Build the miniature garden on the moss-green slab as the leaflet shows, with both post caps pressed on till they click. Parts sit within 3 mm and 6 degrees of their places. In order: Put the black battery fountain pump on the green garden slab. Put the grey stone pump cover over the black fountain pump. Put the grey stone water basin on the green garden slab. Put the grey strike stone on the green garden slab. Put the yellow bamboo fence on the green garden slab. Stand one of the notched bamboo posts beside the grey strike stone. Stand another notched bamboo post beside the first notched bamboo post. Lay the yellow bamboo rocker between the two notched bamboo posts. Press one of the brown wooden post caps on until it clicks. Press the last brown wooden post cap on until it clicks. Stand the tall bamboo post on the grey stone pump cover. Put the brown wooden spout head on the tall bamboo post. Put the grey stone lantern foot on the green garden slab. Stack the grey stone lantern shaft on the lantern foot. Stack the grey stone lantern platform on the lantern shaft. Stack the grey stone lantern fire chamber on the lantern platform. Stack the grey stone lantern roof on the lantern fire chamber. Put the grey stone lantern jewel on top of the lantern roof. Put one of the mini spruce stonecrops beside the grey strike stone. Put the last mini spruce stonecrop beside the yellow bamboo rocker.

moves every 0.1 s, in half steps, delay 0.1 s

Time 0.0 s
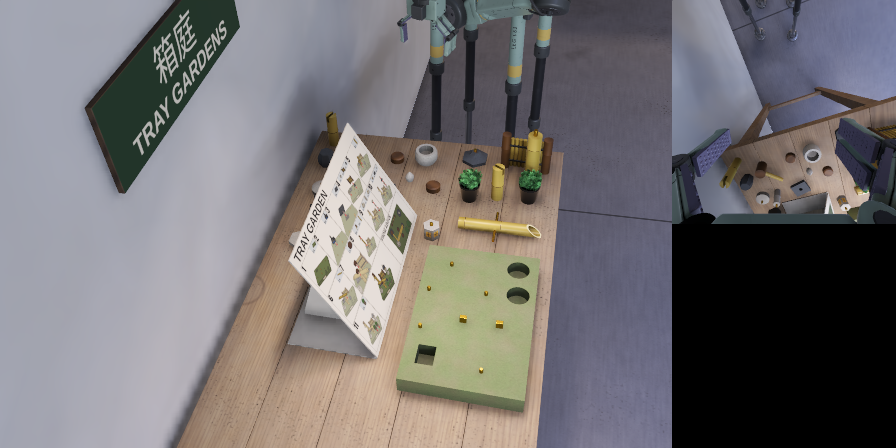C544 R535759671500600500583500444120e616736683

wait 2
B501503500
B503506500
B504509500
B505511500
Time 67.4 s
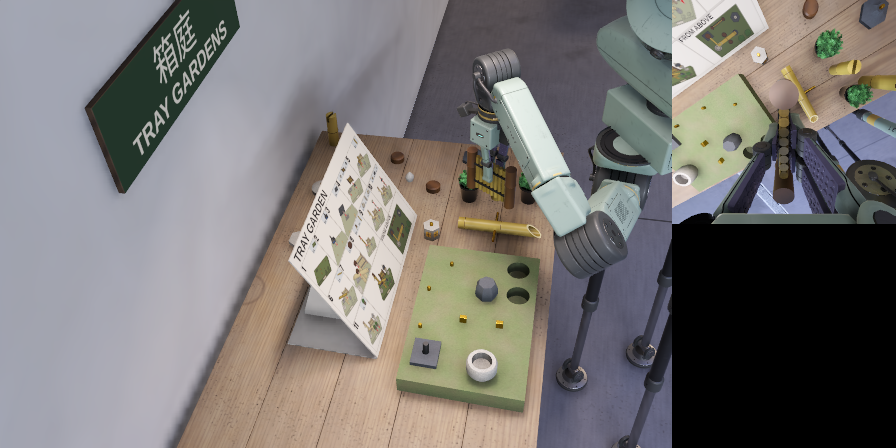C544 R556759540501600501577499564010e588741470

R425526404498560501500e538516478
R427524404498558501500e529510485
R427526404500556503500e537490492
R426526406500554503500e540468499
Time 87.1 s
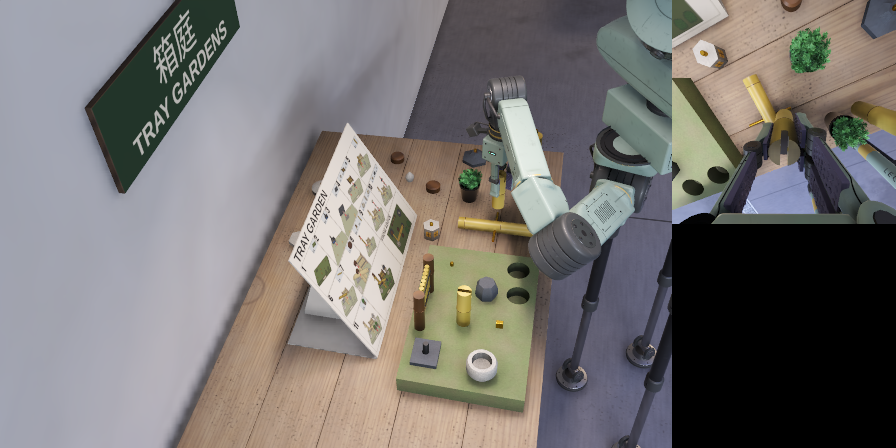C544 R566784558500600501563499577026e578745474

R484476373497478500500e649486447
R484476373497478500500e641488463
R482478374497478500500e630482482
R482478374498478501500e609488493
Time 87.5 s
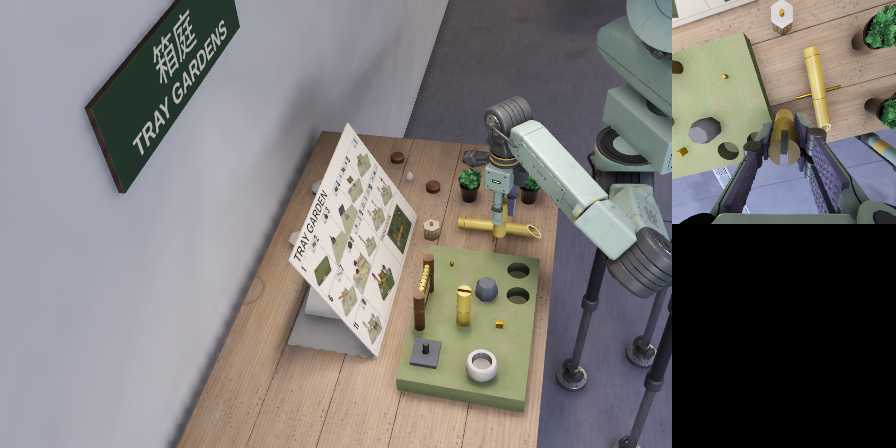C544 R562779531500600501550499587026e609745461

R483480371498478501500e598484502
R482484374497480500500e578486505
R484490376497480500500e556492507
R482498374497482500500e549486510
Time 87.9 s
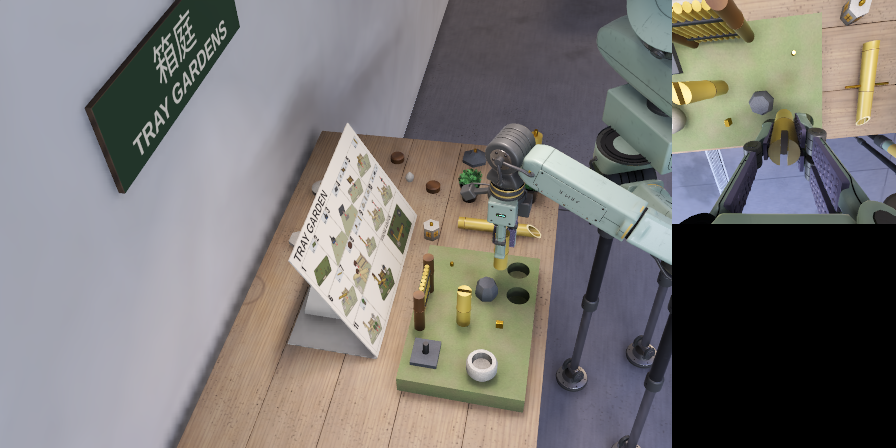C544 R557775503500600501535499594026e631742460

R483512381497484500500e535496506
R485526397498488501500e518516496
R490536432498492501500
R494536467
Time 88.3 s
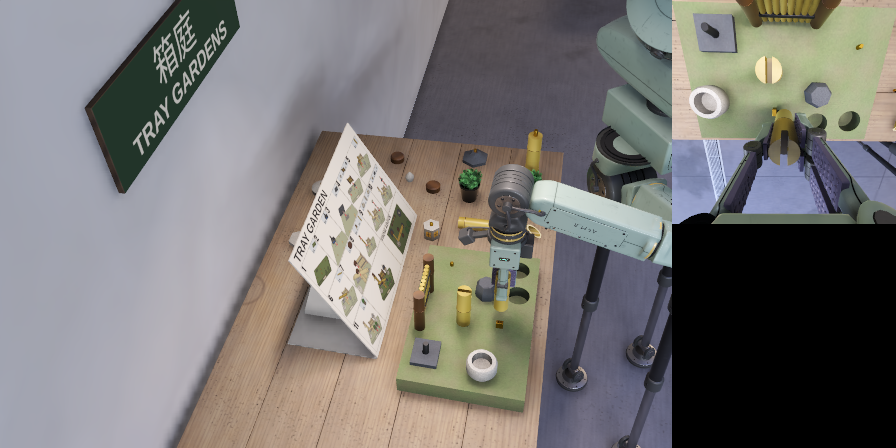C544 R554778479500600501525499597026e638743460

R497524490497498500500
hold
hold
hold
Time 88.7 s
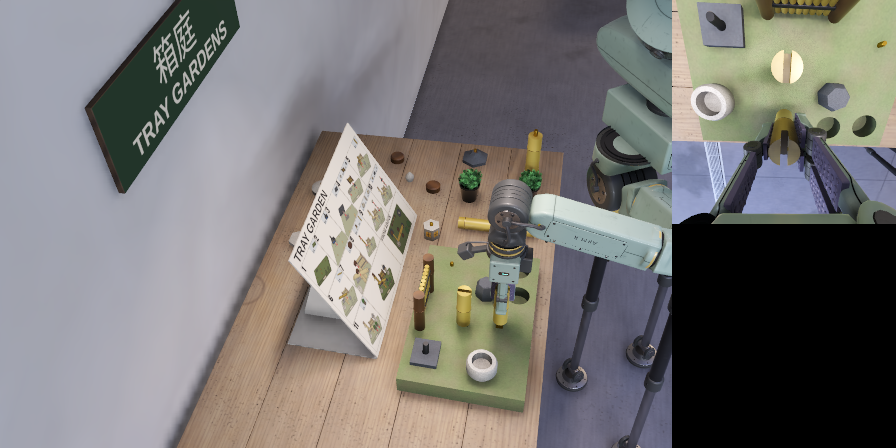C544 R554782477500600500524500597026e639745460

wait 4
R499504498
R499506498
R500508500
R500510500
R500510500
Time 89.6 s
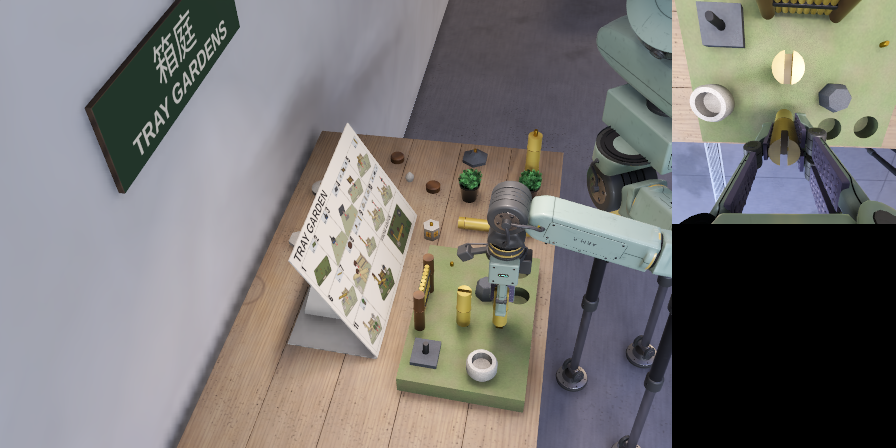C544 R553783477500600500524500597026e639746459

R500508500
R500508500
R502508499
R502510499
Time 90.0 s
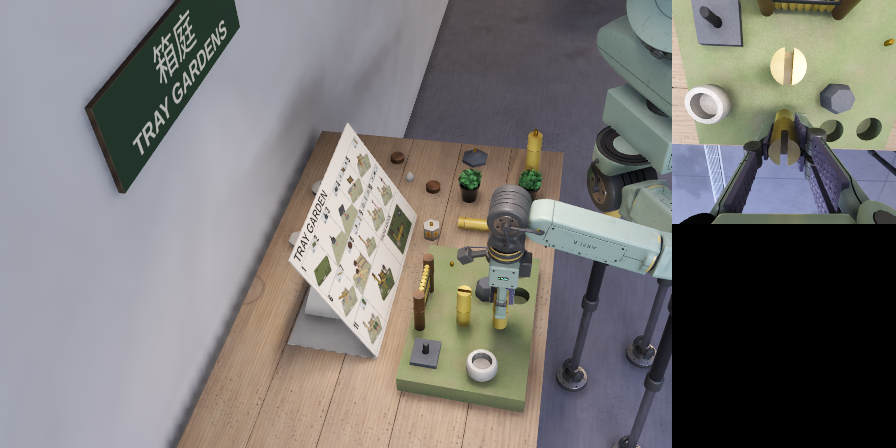C544 R553785477500600500524500597026e639747459

R500510500
R500508500
R500506500
hold
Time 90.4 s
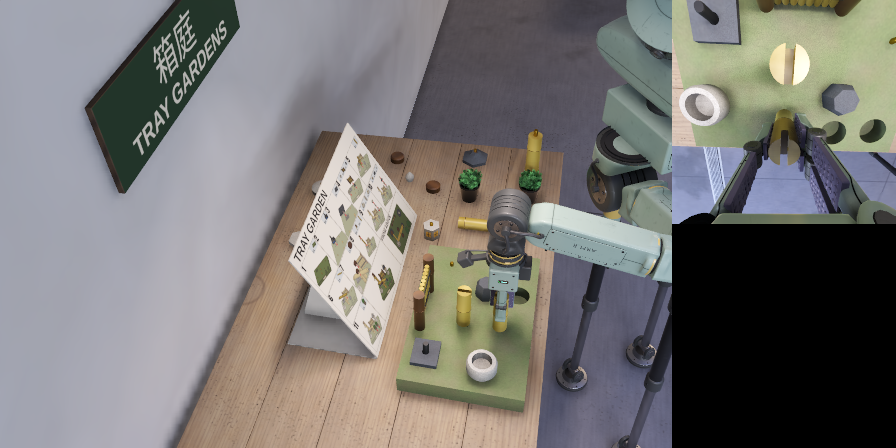C544 R553787477500600500524500597026e639748459

hold
R500502500500502500500
hold
hold
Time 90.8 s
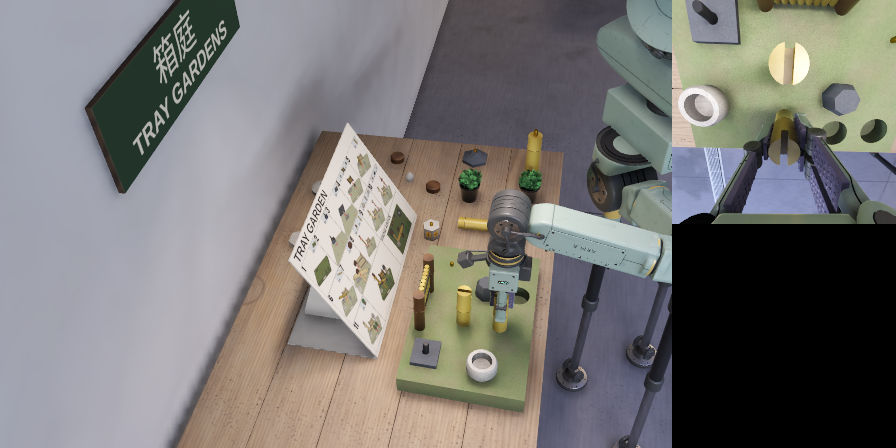C544 R554788477500600500524500597026e639748459

R500502500500500500513
hold
hold
hold
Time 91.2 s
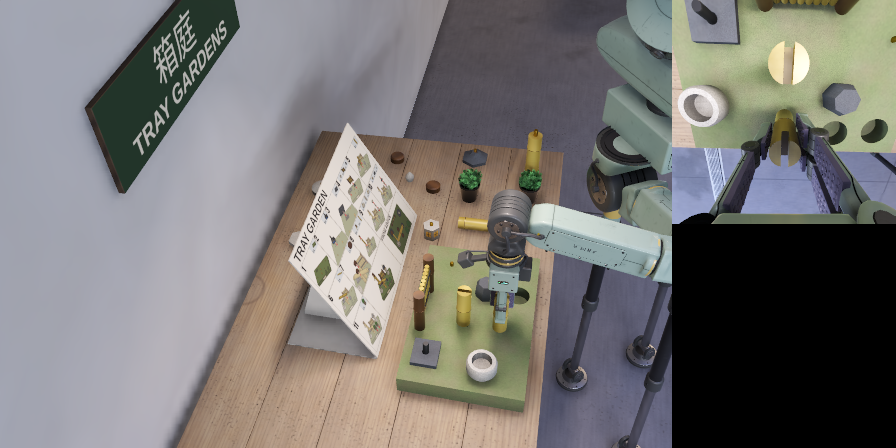C544 R554788477500600500524500597033e640748459

hold
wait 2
R500498500
R500490500
R500476500
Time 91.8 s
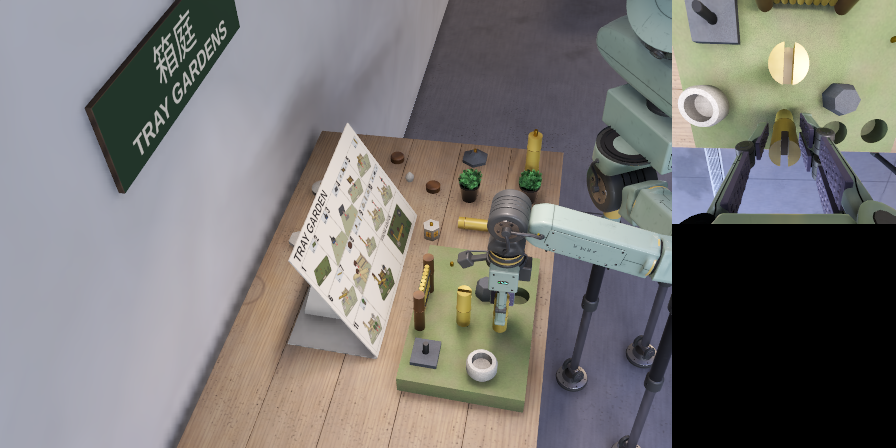C544 R554788477500600500524500597039e639748459

R500454500
R500430500
R500426513500500500515
R499444534499500498500
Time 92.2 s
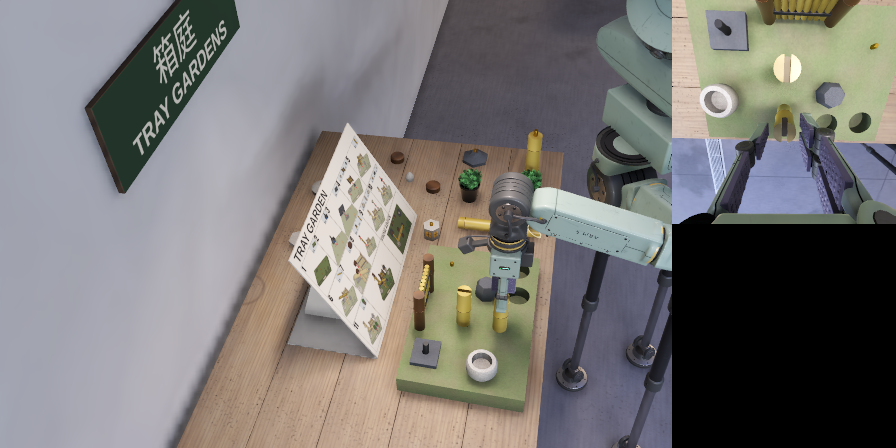C544 R554776477500600500524500597039e638744460

R497478561499500496500
R496508589498502494500
R497526604498502494500
R496536612499502493500
